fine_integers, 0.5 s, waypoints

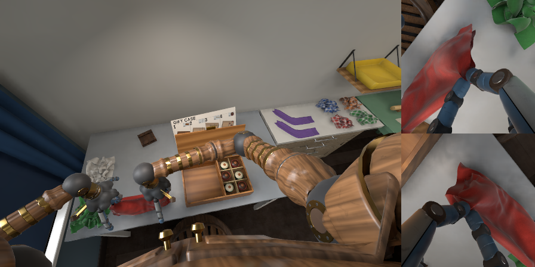R 343 151 163, 0 0 -100, 2 100 0, 0, tips 0 -10 180, 129 0 171, -1 9 180, -129 0 171. L 345 382 165, 0 0 -100, 2 100 0, 0, tips 0 9 180, 115 0 177, 0 -10 180, -116 0 177. Base. Camera 104 -9 1009, 55 -11 -83, -19 -98 0
34325,15121,16327,246,31369,-15,0,0,-996,17963,12884,-9,17120,-52,862,17997,-12882,5,17122,34512,38170,16513,-285,-31400,38,0,0,912,17969,11535,16,17689,-44,-993,17966,-11601,12,17719,0,0,0

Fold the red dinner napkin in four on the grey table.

37705,15124,13207,246,31387,-29,0,0,451,17126,12940,-9,17091,-10,-1203,16665,-12940,5,17092,37881,38188,13277,-270,-31411,12,0,0,-443,17154,11542,16,17683,-41,1100,16755,-11608,12,17721,0,-6,-2
